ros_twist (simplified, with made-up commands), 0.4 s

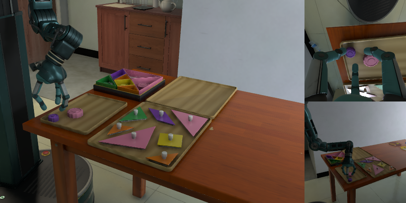R 280 -272 57, 0 0 -100, 75 66 0, 52, tips 0 -35 152, 30 17 153, -29 17 152. Base. Camera 828 -1194 530, -19 90 -40, 97 23 4

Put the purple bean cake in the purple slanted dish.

twist: {linear: {x: -0.001, y: -0.005, z: -0.007}, angular: {x: 0.01, y: -0.01, z: -0.01}}
gripper: {position: 0.053}
thumb: {thumb_x: 0.000, thumb_y: 0.000, thumb_z: 0.000}
index: {index_x: 0.000, index_y: 0.000, index_z: 0.000}
middle: {middle_x: 0.000, middle_y: 0.000, middle_z: 0.000}
cmd_vel: {linear: {x: 0.000, y: 0.000}, angular: {z: 0.000}}
